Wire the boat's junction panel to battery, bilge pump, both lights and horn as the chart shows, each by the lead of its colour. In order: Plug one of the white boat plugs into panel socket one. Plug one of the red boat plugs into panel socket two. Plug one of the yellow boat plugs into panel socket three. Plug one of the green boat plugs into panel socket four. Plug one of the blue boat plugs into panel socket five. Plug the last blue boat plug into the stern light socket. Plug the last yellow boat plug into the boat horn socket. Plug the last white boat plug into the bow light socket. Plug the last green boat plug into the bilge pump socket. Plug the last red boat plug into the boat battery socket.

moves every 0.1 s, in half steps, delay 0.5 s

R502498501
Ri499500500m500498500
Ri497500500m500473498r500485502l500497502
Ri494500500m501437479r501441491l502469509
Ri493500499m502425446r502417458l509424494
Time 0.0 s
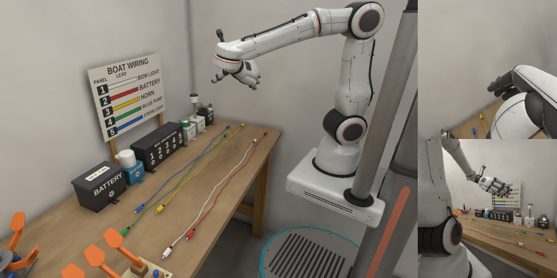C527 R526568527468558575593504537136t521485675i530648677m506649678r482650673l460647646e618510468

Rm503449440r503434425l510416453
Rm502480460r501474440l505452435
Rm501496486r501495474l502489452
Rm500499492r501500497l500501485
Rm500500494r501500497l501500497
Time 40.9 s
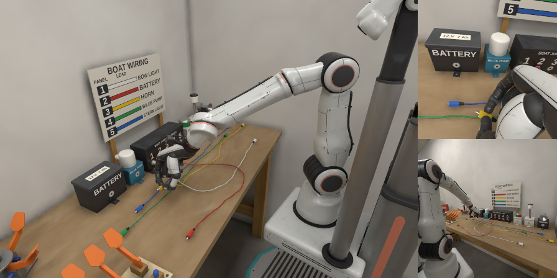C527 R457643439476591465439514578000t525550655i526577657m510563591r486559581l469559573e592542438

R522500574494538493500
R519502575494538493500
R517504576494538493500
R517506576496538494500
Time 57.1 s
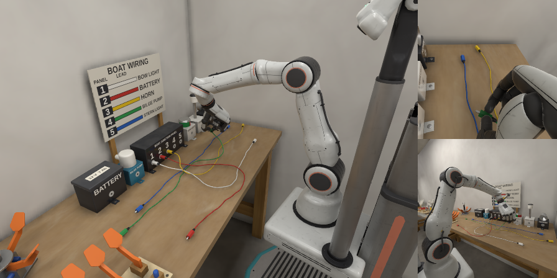C527 R500639542471594516587519545000t524551655i526579657m509563590r486560581l469559574e575547455

R445526459493466508500
R443536470493468506500
R444540484493474506500
R455534496496484505500
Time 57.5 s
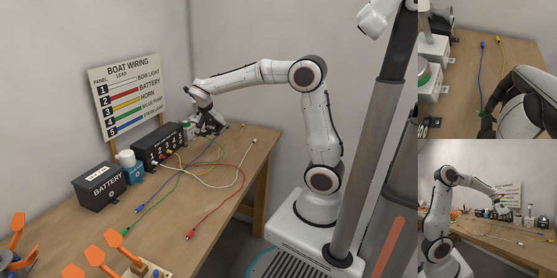C527 R490640530464593503572526565000t524551655i526579657m509564590r486561580l469560573e578546451

R467524503499492504500
R483512505
hold
Rt502509496i502491495m500500499r500501499
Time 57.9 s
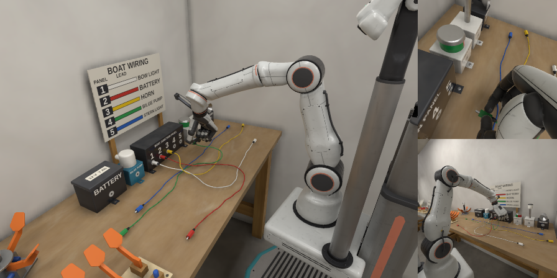C527 R478646521462592488552531579000t524551655i526579657m509564590r486561580l469560573e575546451

Rt501506497i501494497l500500499
Rt501505498i501495498
hold
R502498501l501500500
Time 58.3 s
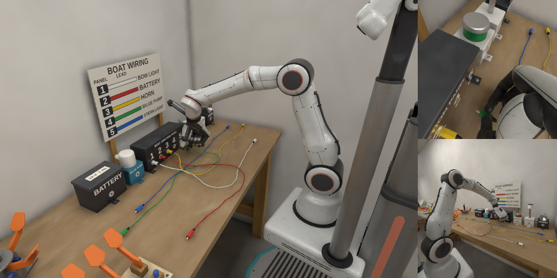C527 R470652520462591483545534583000t524551655i526579657m509564590r486561580l469560573e570549454

Ri501495497
hold
hold
R486498510500498500500t501508497i501492496m500499501r500499501l501499501
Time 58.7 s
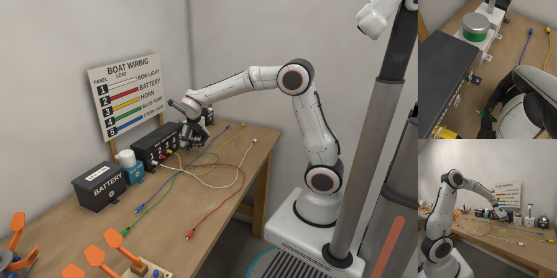C527 R470652520461591484545534583000t524551655i526579657m509564589r486561579l468560572e570549454

R470500519500496500500t502511495i502489494
R466502522t502512495m500500501l501500500
R472500518500498500500t503514493i503487492r499501499
R481496512t502517492i503484491m500501500
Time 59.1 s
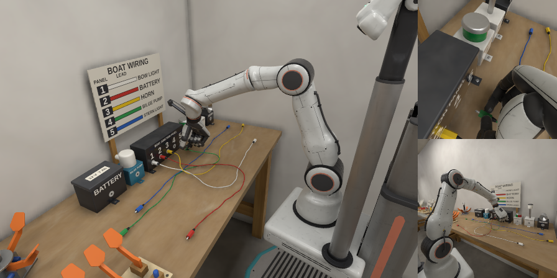C527 R470652520461591484545534583000t524551655i526579657m509564589r486562579l469560572e570549454

R489496507t503516492i503485491m500500499
R495498502t502511495i502489494r500500499l500501499
R495498502499502502500m500500499
Rt502514493i501487492
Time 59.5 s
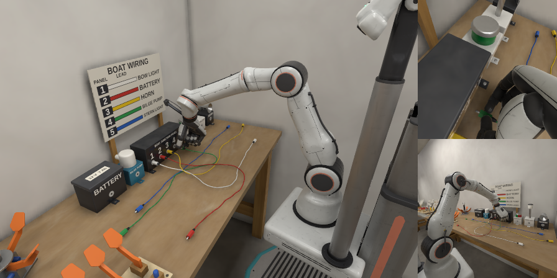C527 R464652523462591483544534583000t524551655i526579657m509563590r486561580l469559573e565551457

R499496502t503516492i503484491l501499501
R499496502502502501500t504519490i504482489
R497496501t504521489i504480487
R497496501500502500500t504523487i505478485
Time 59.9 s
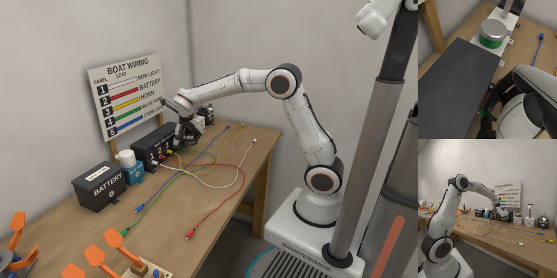C527 R461652525462591482543534584000t525551655i527578657m509564589r485561579l469560572e562553459

R495496502500504500500t504524487i505477485
R492496504500506500500
R492496505499506502500t505524487
R489496507
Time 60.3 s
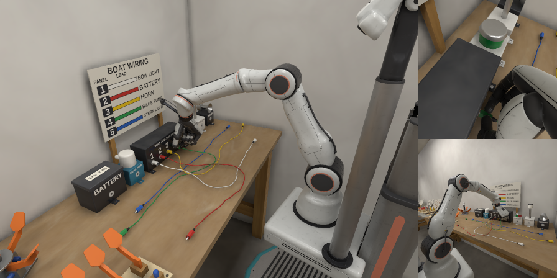C527 R460652525462591483544534583000t524551655i526579657m509564588r486561579l469559572e562553459

R486496508
R486496510
R489496507
R489496507
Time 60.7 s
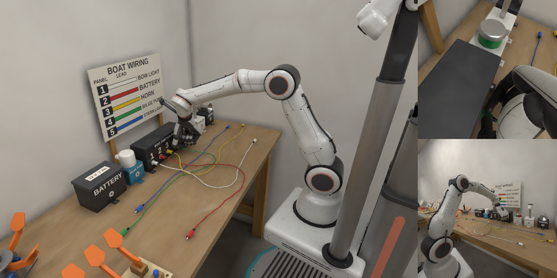C527 R460652525462591484546534582000t524552655i526579657m509564588r486561579l469559572e561554459

hold
hold
R499496504502494501500
R506496502502488501500
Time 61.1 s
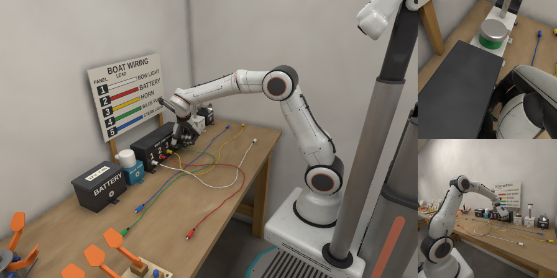C527 R458652526461591484548535581000t523552655i526579657m509564588r486561579l469559572e560555460

R508496501
Rt504518491i504482489
R502496501t501507497i501494497
R501496503t499500500i500501500
Rt500499500i500502500
